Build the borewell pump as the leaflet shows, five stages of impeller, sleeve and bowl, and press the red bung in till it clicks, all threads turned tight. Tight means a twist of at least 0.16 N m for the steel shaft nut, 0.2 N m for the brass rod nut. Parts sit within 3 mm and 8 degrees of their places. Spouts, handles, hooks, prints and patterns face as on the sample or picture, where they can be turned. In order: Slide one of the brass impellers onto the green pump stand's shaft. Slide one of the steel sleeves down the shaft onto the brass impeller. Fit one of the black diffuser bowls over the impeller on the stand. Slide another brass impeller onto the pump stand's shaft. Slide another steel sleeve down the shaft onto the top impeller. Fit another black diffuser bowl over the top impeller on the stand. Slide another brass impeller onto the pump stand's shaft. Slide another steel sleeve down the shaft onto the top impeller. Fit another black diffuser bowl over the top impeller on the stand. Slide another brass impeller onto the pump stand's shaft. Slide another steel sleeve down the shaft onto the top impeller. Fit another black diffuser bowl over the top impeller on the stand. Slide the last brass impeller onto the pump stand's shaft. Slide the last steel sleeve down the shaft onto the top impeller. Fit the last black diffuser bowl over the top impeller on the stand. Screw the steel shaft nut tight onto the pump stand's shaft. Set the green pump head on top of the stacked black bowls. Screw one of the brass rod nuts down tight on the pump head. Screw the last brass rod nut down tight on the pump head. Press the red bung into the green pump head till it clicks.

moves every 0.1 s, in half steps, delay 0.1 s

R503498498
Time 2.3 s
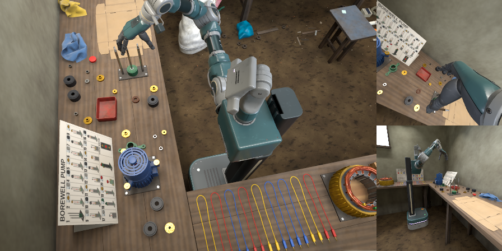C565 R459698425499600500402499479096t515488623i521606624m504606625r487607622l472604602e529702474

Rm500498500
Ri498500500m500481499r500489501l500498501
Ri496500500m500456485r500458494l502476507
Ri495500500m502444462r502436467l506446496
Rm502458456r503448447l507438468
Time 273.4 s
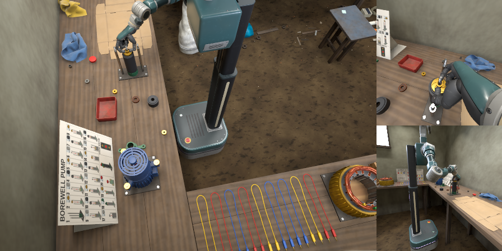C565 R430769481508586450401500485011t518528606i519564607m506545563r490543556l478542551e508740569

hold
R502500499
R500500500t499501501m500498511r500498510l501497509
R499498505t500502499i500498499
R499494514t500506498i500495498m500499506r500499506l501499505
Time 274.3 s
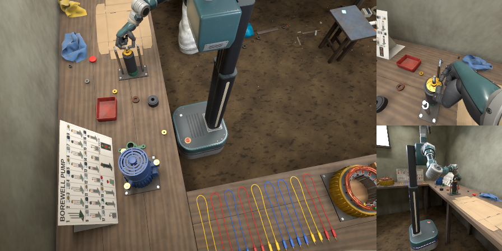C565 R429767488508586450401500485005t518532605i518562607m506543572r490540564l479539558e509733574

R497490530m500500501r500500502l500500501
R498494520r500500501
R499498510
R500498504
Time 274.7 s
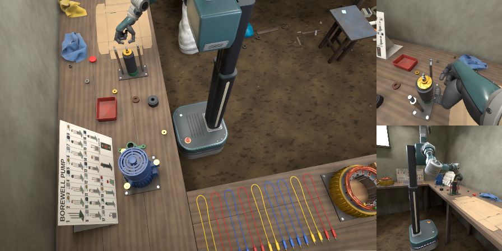C565 R428766494508586450401500484010t518529607i518565608m506543574r490540566l478539559e511728577

hold
hold
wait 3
R502502496
hold
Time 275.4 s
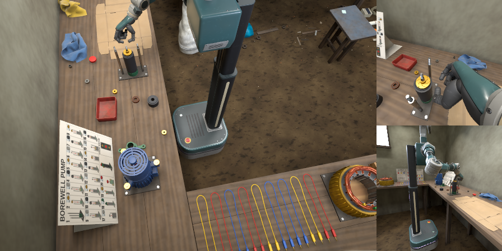C565 R428766494508586450401500484010t518529607i518565608m506543574r490540566l478539559e511728577

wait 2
Rt500499501i500501502
Rt500493509i498509511
Rt500480516i497524517
Rt499469516i498533513
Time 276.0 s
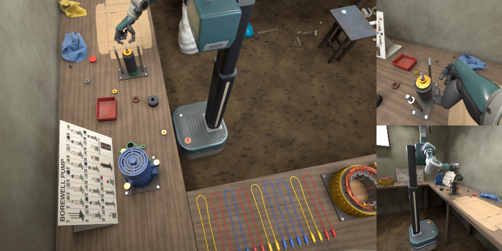C565 R428766494508586450401500485023t518522616i515576620m506543574r490540566l478539559e511728577

Rt500468508i500527505
Rt499480502
Rt498490499i500506499
Rt498495499i500503499
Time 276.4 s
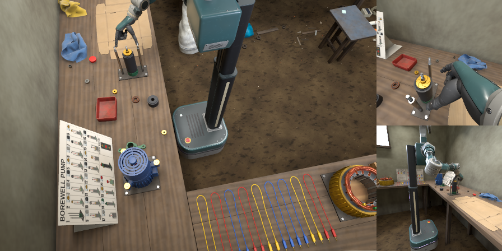C565 R428766494508586450401500485068t516491624i515603625m506543574r490540566l478539559e511728577

hold
hold
R493502500t500506501i500496501
R482508501501502502500t500512502i500491501
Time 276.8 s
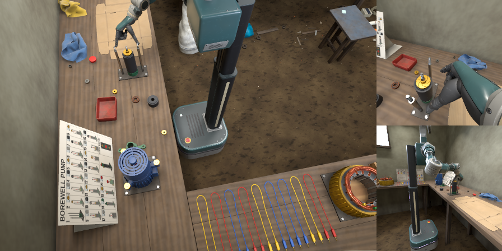C565 R428766494508586450401500485069t515488623i515601625m506543574r490540566l478539559e511728577

R467516503t500515501i500489500
R450524507502504499500
R433532510502506499500
R419540509503508501500t500504498i500495499
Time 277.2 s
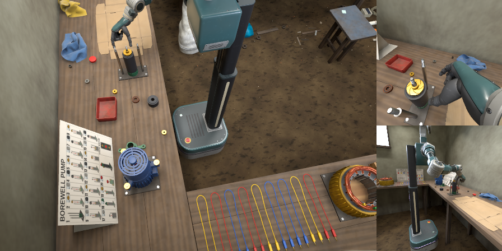C565 R418771496507587451401500487048t516504625i515590625m506543574r490540566l478539559e504731574

R411544507503508501500t500508500i500489500
R407544505503510501500t500512500i500487500
R406542503505516501500t500512500i500488500
R408542502507520503500t500510500i500488500
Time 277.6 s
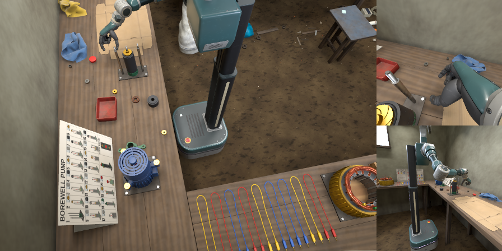C565 R398780497503588452400501495030t515515624i515577625m506543574r490540566l478539559e492740565

R407538500508522502500t500509500i500495500
R407536500507524500500t500509500i500495500
R404534499508528502500t500500499i500496500
R404534499510530501500t500504499i501490498m500500499r500500498l501500499
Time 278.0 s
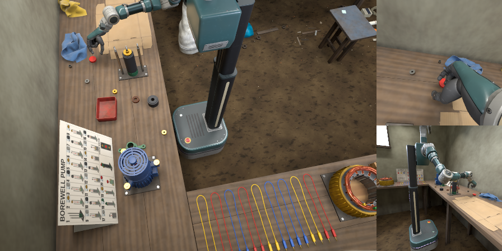C565 R378788498495590457401500511017t515524624i515569626m506543574r490540566l478539559e480747551

R403532498509530499500t500502500i500498500m500500501r500500499l501500500
R401530499509530499500t500505500i500497499m500501500
R403528498509528499500t500499501i499503501m500500501r500500501
R408526495509526499500t500501500i500499500
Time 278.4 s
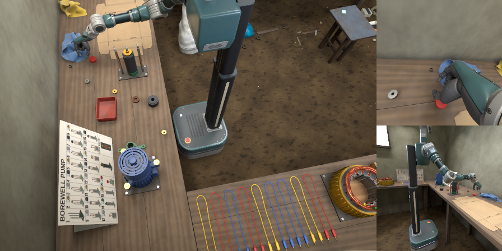C565 R357795498489592463405501531013t515526624i516565625m506544574r490540565l479539559e466748533

R422522495507522500500t499500500i499502500
R437518496507518500500i500501500
R458512500504512500500
R474506499503508501500
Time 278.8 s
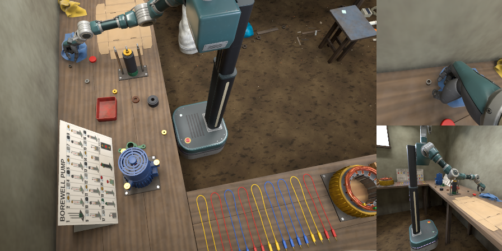C565 R342799497486594468409500542014t515526624i515567625m506543574r490540566l479539559e453743520

R491502501
hold
hold
hold
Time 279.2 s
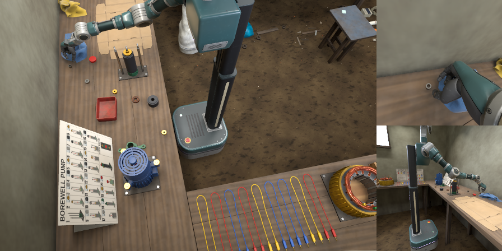C565 R341800497485594469410500543014t515526624i515567625m506543574r490540566l479539559e452741518

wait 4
R504496500
hold
hold
R503498498
hold
R501502495
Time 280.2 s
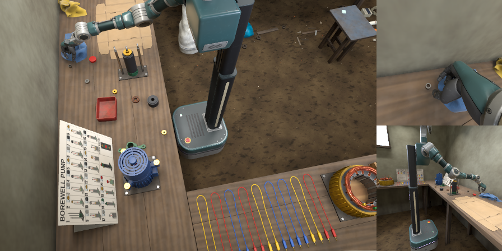C565 R341800497485594469410500543014t515526624i515567625m506543574r490540566l479539559e452742518

R500506488
R497514483
R495522480
R494526478
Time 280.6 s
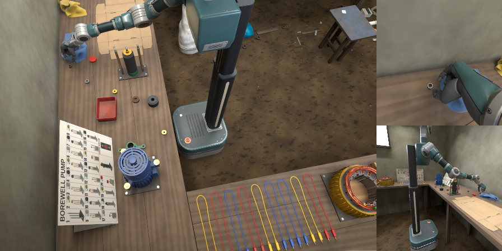C565 R340802495485594469410500543014t515526624i515567625m506543574r490540566l479539559e450740514

R496528481
R497524488
R501518495
R505510497
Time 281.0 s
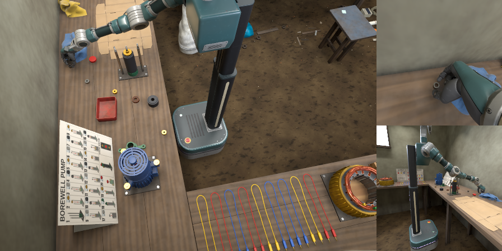C565 R338808492485594469410500543014t515526624i515567625m506543574r490540566l479539559e447737508

R504504500
R504500500
hold
hold
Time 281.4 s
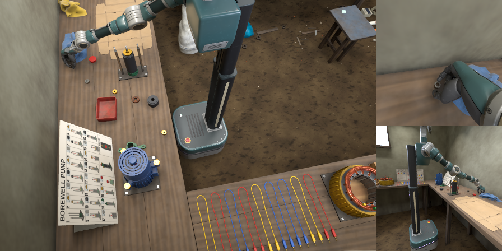C565 R338809492485594469410500543014t515526624i515567625m506543574r490540566l479539559e446736507

R504498500t501504500i500496500
Rt500504500
R503496501t500504500i500496500
Rt500504500i500496500
Rt500504500i500496500
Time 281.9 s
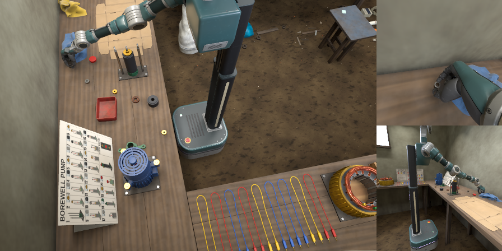C565 R338809492485594469410500543008t515530624i516562625m506543574r490540566l479539559e446736507

R506498499t500504500i500496500
Rt500502499i500497499
Rt500507498i501492497m500500498r500500498l500500498
Rt501512496i502487495m500500497r500500497
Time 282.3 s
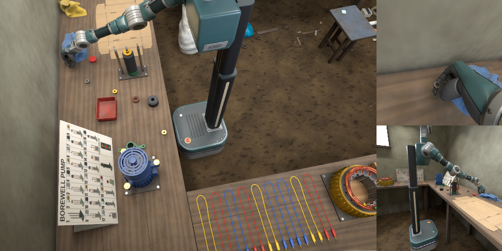C565 R338809492485594469410500543006t515531624i515561625m506543574r490540566l479539559e446736507

Rt501514496m500500497l501500497
R504496500i502488496m500500497r500500497
R504492500m500500497r500500497l501500497
R504488500m500500497
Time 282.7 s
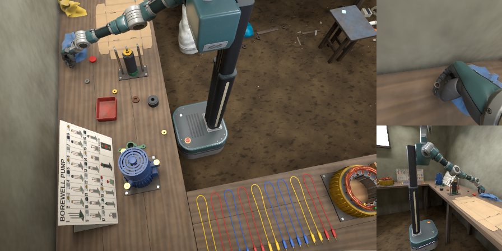C565 R338809492485594469410500543005t516532624i516560625m507544570r490540562l480539556e446736508

R504476500m500500497r500500497l500500498
R505462504500498500500m500500497l500500498
R507446515500492500500
R510436524500488500500m500500497r500501497l500501498
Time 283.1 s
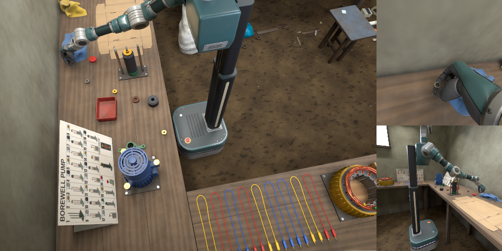C565 R338803493486594469409500541005t516532624i516560625m507544567r490540559l479539553e449739513

R515426540500484500500
R523420549500480500500e519496577
R533420562500480500500m500501498r499501499l500501499
R538422568500480500500
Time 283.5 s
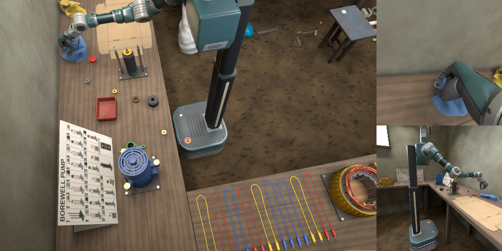C565 R343787504489594468405500530005t516532624i516560625m507544564r490541557l479540552e454740529

R545426571497482499500
R549428571497486499500r500502499l500501499
R555432572500488500500
R557434571500490500500
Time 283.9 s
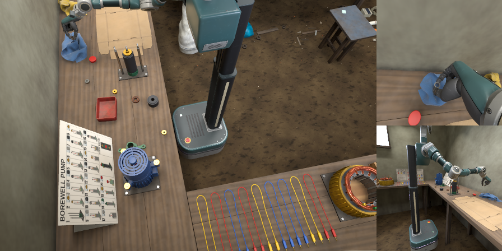C565 R352772519493594467402499520005t516532624i516560625m507545563r490543556l478542551e462737546

R559436572499490498500
R561438571499492498500
R560438569500492500500
R558442565500494500500
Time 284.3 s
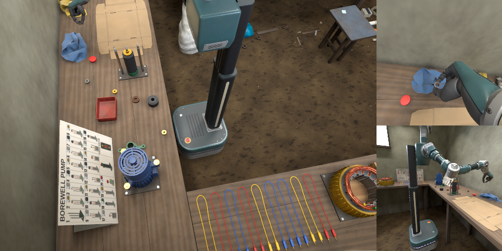C565 R364760534495594466401499514005t516532624i516560625m507545563r490543556l478542550e472732561

R550450556500494500500
R541460545
R530472531499498498500
R520482518499498498500
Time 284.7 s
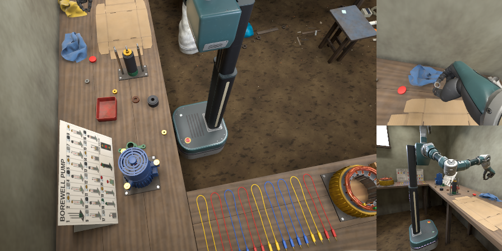C565 R373751544496594466401500511005t516532624i516560625m507545563r490543556l478542550e479726569

R509490507
hold
hold
hold
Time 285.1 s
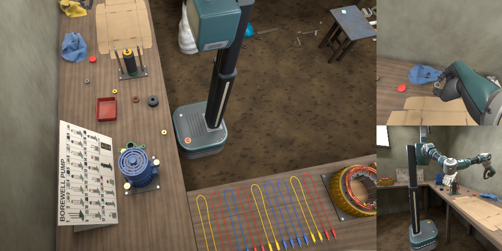C565 R374750545496594466401500510005t516532624i516560625m507545563r490543556l478542550e480726570

B500501500
R504498500 B500506500
B501517499
R504498495 B502530498
B504542498
